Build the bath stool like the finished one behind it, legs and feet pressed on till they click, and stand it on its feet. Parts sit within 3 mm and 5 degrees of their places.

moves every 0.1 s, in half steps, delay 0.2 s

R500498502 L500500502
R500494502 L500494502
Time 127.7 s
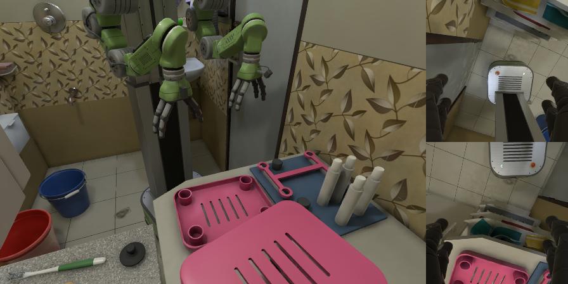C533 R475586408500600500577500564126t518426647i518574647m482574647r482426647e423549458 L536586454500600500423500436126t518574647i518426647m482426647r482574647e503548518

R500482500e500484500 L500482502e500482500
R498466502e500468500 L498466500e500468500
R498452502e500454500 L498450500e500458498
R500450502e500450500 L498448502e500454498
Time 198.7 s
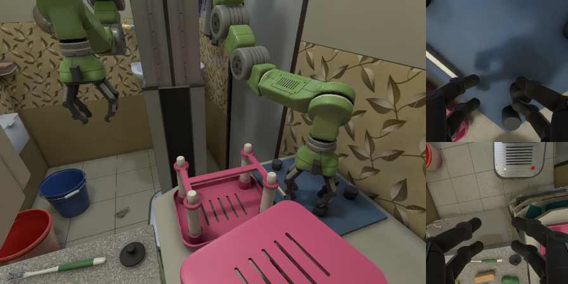C533 R426565382500600500599500517039t518472647i518527646m482527646r482473646e416530453 L564610354502600498589498455048t518532646i518468647m482468647r482531647e531544425

L500450502r500499499
L497462505r500495497
L497478503
hold
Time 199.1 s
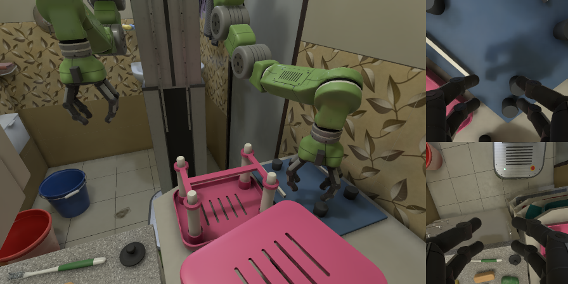C533 R427565381500600500599500517039t518472647i518527646m482527646r482473646e416530453 L563602354500600500589500455048t518532646i518468647m482468647r482536649e531542425

hold
hold
L500500502
hold
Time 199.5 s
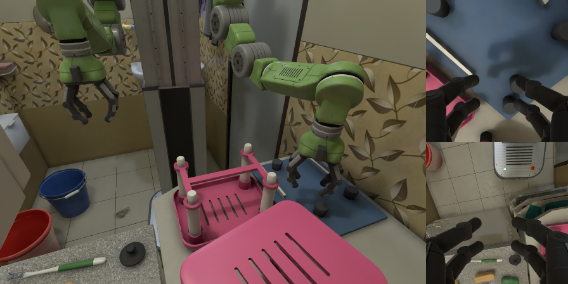C533 R427565382500600500599500517039t518472647i518527646m482527646r482473646e416530453 L563601355500600500589500454048t518532646i518468647m482468647r482532647e531541425

hold
L499500504
hold
hold
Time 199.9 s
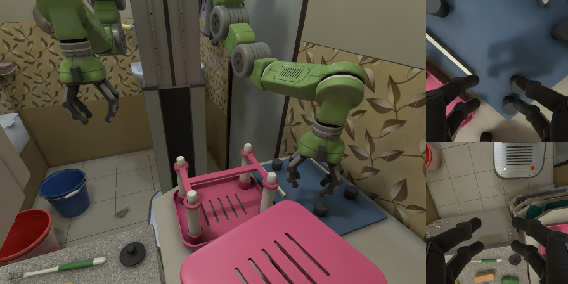C533 R427565382500600500599500517039t518472647i518527646m482527646r482473646e416530453 L563601355500600500589500454048t518532646i518468647m482468647r482532647e531541425

hold
L524508493
L546520483
L551528480
L540534484
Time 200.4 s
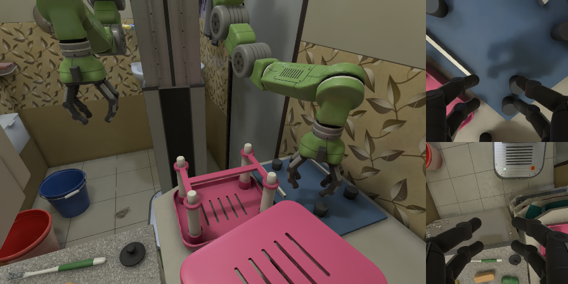C533 R427565382500600500599500517039t518472647i518527646m482527646r482473646e416530453 L565602354500600500589500454048t518532646i518468647m482468647r482532647e532541424

L522536492
L506534501
L497528503
L497520503
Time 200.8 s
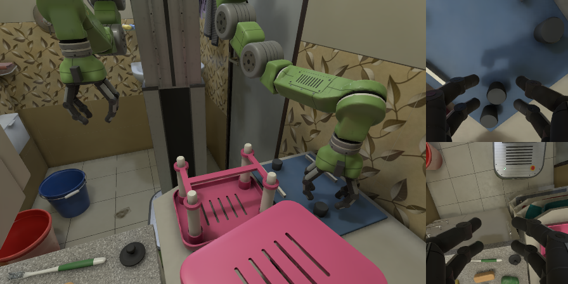C533 R427565381500600500599500517039t518472647i518527646m482527646r482473646e416530453 L574609351500600501589501454048t518532646i518468647m482468647r482532647e538539418

L498514502
L500508502
L500504502
hold
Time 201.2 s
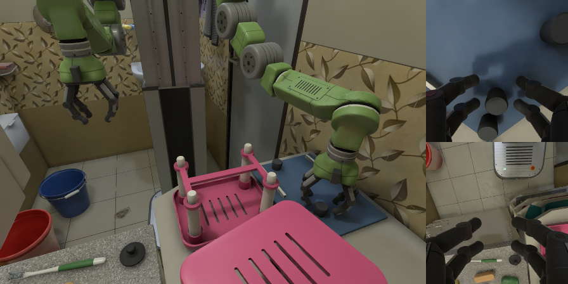C533 R427565382500600500599500517039t518472647i518527646m482527646r482473646e416530453 L574614351500600500589500455048t518532646i518468647m482468647r482532647e538540418

hold
hold
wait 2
L498498500
hold
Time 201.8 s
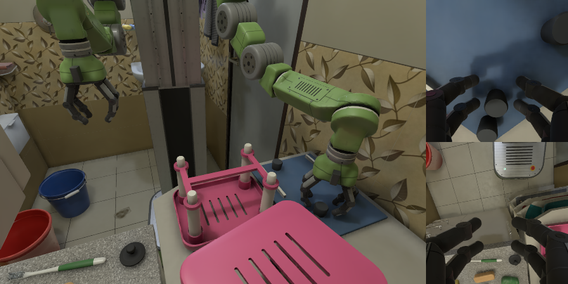C533 R427565382500600500599500517039t518472647i518527646m482527646r482473646e416530453 L574615351500600500589500454048t518532646i518468647m482468647r482532647e538540418

hold
hold
Lm500514501r500486501
Lr500487501
Lm500514500r500486500
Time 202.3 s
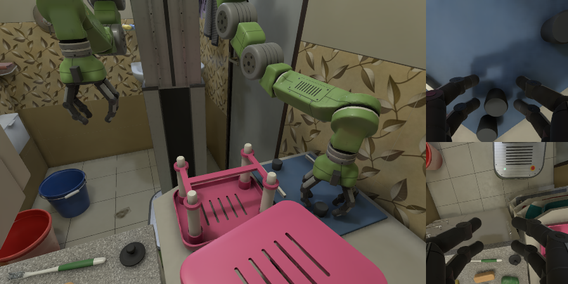C533 R427565382500600500599500517039t518472647i518527646m482527646r482473646e416530453 L574615351500600500589500454048t518532646i518468647m482468647r482532647e538540418

Lm500512499r500488499
Lm500517496r500484497
L498498502m500517496r500483496
Lr500483496
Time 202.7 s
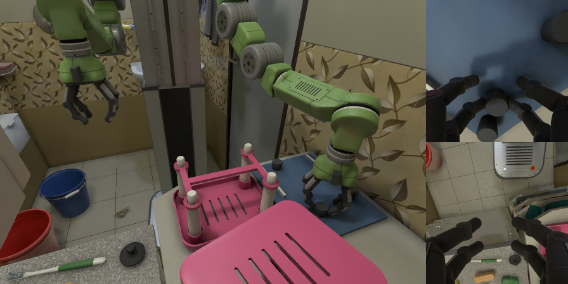C533 R427565382500600500599500517039t518472647i518527646m482527646r482473646e416530453 L574614351500600500589500454048t518532646i518468647m482479649r482522648e538540418

hold
hold
L486476509500496500500
L470450516500492500500
L457432519500490500500
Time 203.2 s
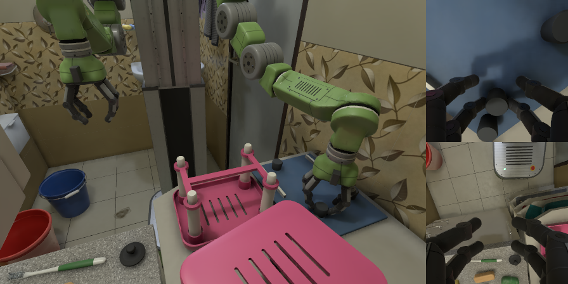C533 R427565382500600500599500517039t518472647i518527646m482527646r482473646e416530453 L573614351500600500589500454048t518532646i518468647m482480649r482521650e538540418

L448424522500488500500
L440420522500486500500
L434418521502486500500
L428420522502486500500
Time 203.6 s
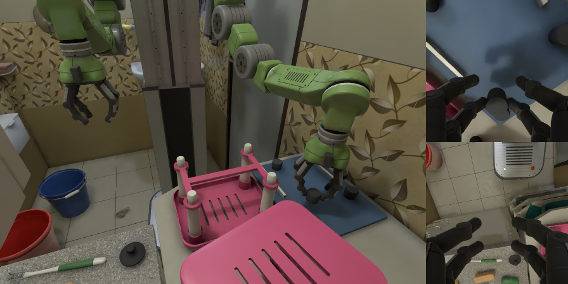C533 R427565382500600500599500517039t518472647i518527646m482527646r482473646e416530453 L566602354501600500592499461048t518532646i518468647m482480650r482521650e532541424

L422422520502484502500
L412428520502484502500
L406434519502484500500
L400442520502484500500
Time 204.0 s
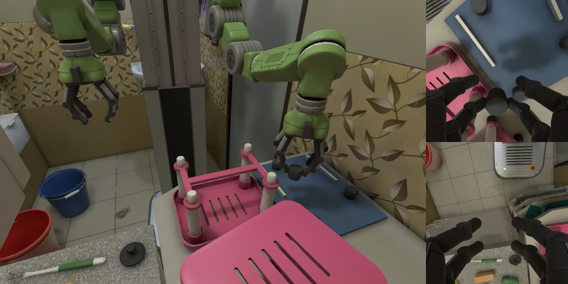C533 R427565382500600500599500517039t518472647i518527646m482527646r482473646e416530453 L551586358501600499596499471048t518532646i518468647m482480650r482521650e526540430

L396452517502484502500
L391462514500484502500
L389472511500484502500
L387480511502484500500
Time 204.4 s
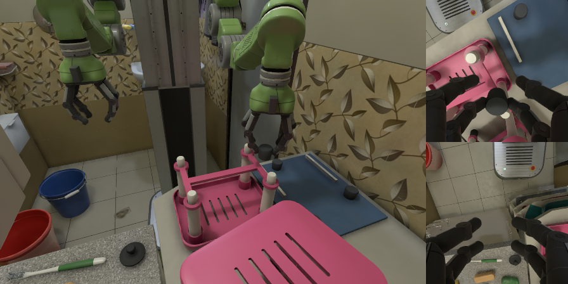C533 R427565382500600500599500517039t518472647i518527646m482527646r482473646e416530453 L531574362501600500598499482048t518532646i518468647m482480650r482521650e519536434

L390486509502486502500
L392492508500488502500
L398494507500488502500
L409496507500488502500
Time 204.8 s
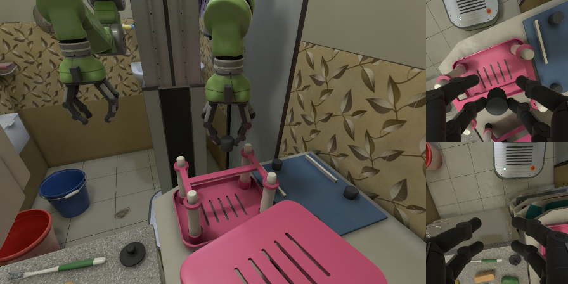C533 R427565382500600500599500517039t518472647i518527646m482527646r482473646e416530453 L507569363501600500600499493048t518532646i518468647m482480650r482521650e512534435

L421500508500490502500
L436502505500494502500
L450502504500496502500
L473500502
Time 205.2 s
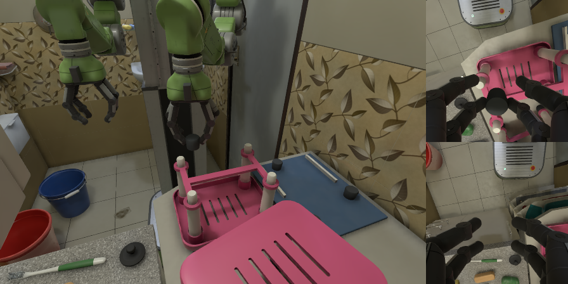C533 R426565382500600500599500517039t518472647i518527646m482527646r482473646e416530453 L488569364501600500600499501048t518532646i518468647m482480650r482521650e507534433

Le502460509
Le506460509
hold
Le504460509
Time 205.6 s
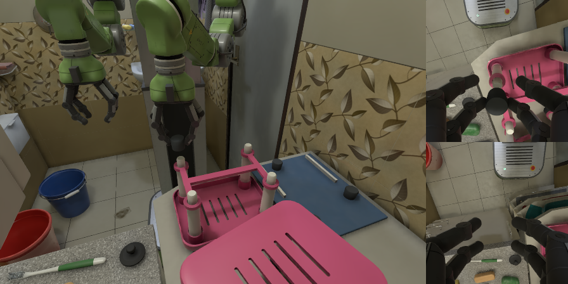C533 R426565382500600500599500517039t518472647i518527646m482527646r482473646e416530453 L481569364501600500600499503048t518532646i518468647m482480650r482521650e504535432

Le504460509
L502500502500498500500
hold
hold
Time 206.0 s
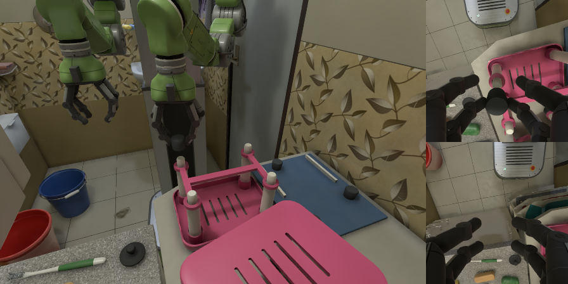C533 R427565382500600500599500517039t518472647i518527646m482527646r482473646e416530453 L481569364500600500600500503048t518532646i518468647m482480650r482521650e504535432

hold
L502520502
L502540502500502500500e503520505
L502540502e503516507
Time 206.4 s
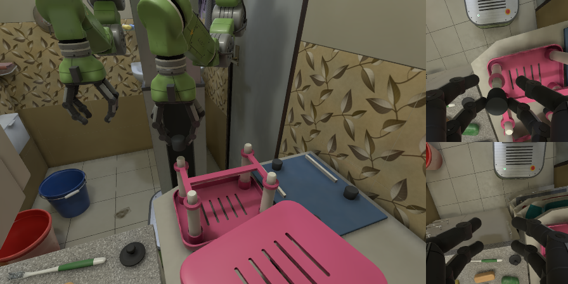C533 R427565382500600500599500517039t518472647i518527646m482527646r482473646e416530453 L481570364500600500600500504048t518532646i518468647m482480650r482521650e504535432

L502528502500500500500e503510507
L502520502e501506506
L502514502
L502512502
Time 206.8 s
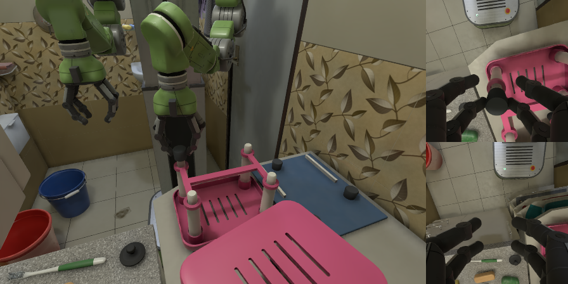C533 R427565382500600500599500517039t518472647i518527646m482527646r482473646e416530453 L481577364500600500600500503048t518532646i518468647m482480650r482521650e505538433

L502514502
L500516502
L500514502
hold
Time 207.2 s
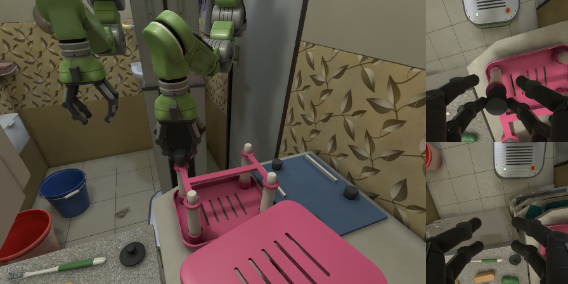C533 R426565382500600500599500517039t518472647i518527646m482527646r482473646e416530453 L481581364500600500600500503048t518532646i518468647m482480650r482521650e505540434

hold
hold
L502500500m500513497r500488497
L502504500m500504499r500496499
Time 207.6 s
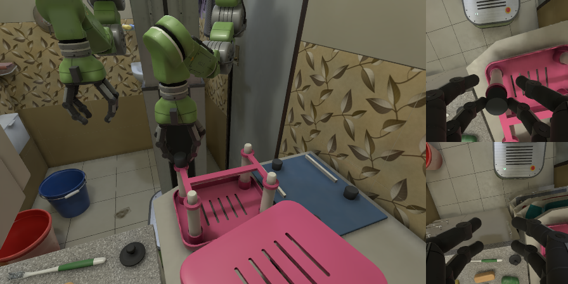C533 R427565382500600500599500517039t518472647i518527646m482527646r482473646e416530453 L481582364500600500600500503048t518532646i518468647m482480650r482521650e505541434

L501514496m500499500r500501500
L501524494t500502500i500498500r500501500
L502542490t500503500i500497500m500498500r500502500
L501554488t500503500i500496500m500498499r500502499
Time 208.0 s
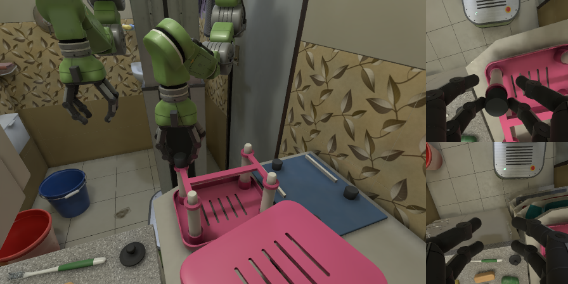C533 R426565382500600500599500517039t518472647i518527646m482527646r482473646e416530453 L481584363500600500600500503048t518532646i518468647m482478650r482522650e505541434

L502566492t500506500i500494500m500495499r500505499
L501564496m500492498r500508498
L502556502t500502500i500498500m500489498r500511498
L502546502t500499500i500502500m500492498r500508498
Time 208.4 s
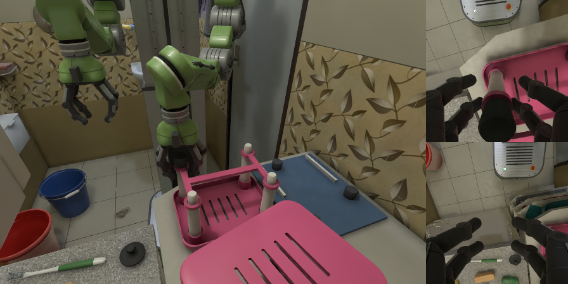C533 R427565381500600500599500517039t518472647i518527646m482527646r482473646e416530453 L482596361501600501600499503059t518538646i518463647m482474649r482526649e505545433

L500536502t500497501i500503500m500496499
L500528502t500496500i500504500r500501499
L502524502
L503528505t500498500
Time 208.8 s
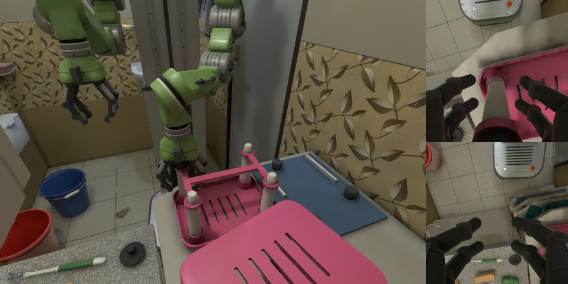C533 R427565382500600500599500517039t518472647i518527646m482527646r482473646e416530453 L481605361500600500600500503057t518537647i518464647m482466647r482534647e505549434

L503534507
L503536507
hold
hold
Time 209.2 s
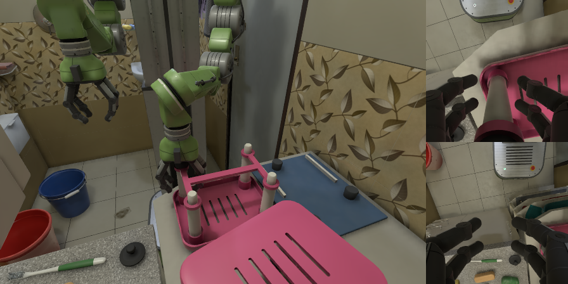C533 R426564383500600499599500517039t518472647i518527646m482527646r482473646e416530453 L481605360499600498600501503053t518534647i518466647m482466647r482534647e505549434

L505498507
L505460507
L502420502
L500394500
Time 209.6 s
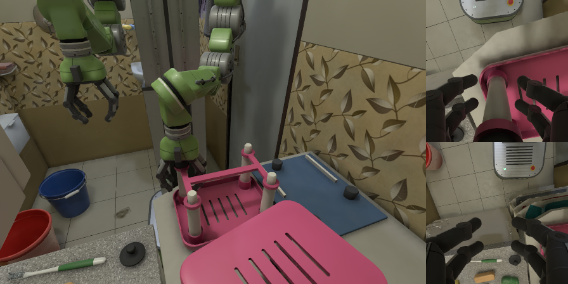C533 R426565382500600500599500517039t518472647i518527646m482527646r482473646e416530453 L482604361500600500600500503052t518534647i518466647m482466647r482534647e505549434

L501392506
L499394506
L503406503
L515418497
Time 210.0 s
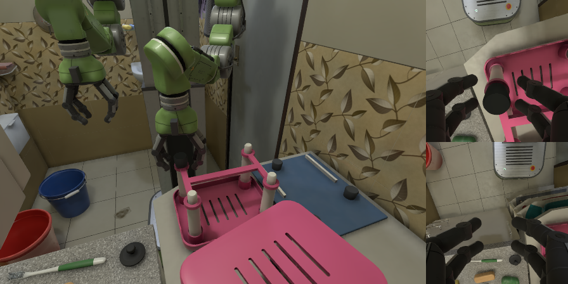C533 R426565382500600500599500517039t518472647i518527646m482527646r482473646e416530453 L482584361500600500600500503052t518534647i518466647m482466647r482534647e505543432

L543436489
L573452483
L594468479
L605478477500502500500
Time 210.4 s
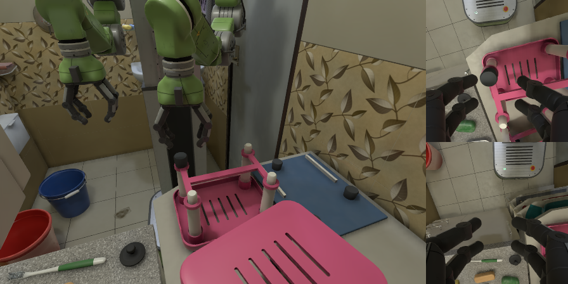C533 R426565382500600500599500517039t518472647i518527646m482527646r482473646e416530453 L487568359500600500600500503052t518534647i518466647m482466647r482534647e505533430

L611488477
L612498475
L610506474
L608512474
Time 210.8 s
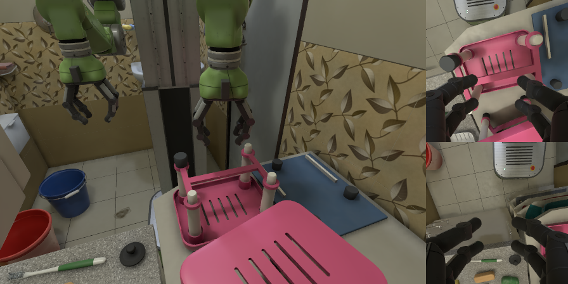C533 R427565382500600500599500517039t518472647i518527646m482527646r482473646e416530453 L510564354499600500600501502052t518534647i518466647m482466647r482534647e512528427

L605522475
L605530475
L603540477
L599548478498502498500
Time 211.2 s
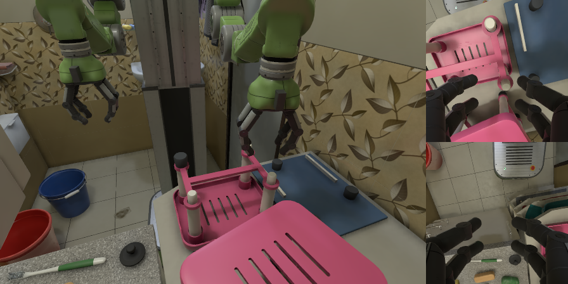C533 R427565382500600500599500517039t518472647i518527646m482527646r482473646e416530453 L532568349499600501600501502052t518534647i518466647m482466647r482534647e520528422

L588562480
L577574482
L563584485
L550588488
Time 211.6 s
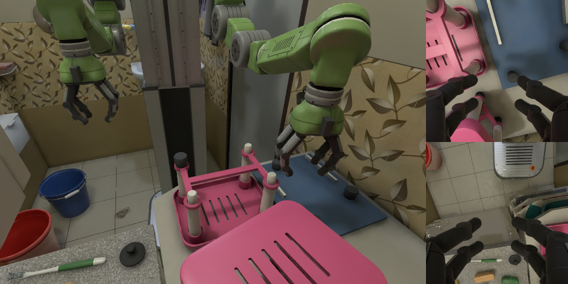C533 R427565382500600500599500517039t518472647i518527646m482527646r482473646e416530453 L553580344500600501600500501052t518534647i518466647m482466647r482534647e529531416

L531582490
L516570493
L505540497
L500514502
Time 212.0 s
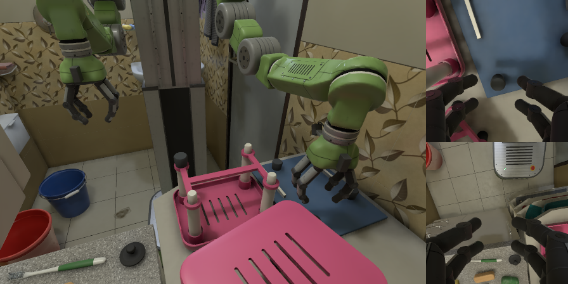C533 R427565382500600500599500517039t518472647i518527646m482527646r482473646e416530453 L562597341500600501600500501052t518534647i518466647m482466647r482534647e534535413

L498500502
hold
L498502502t500498500i500502500m500502500r500498500
L498520502t500495499i500507499m500508498r500493499
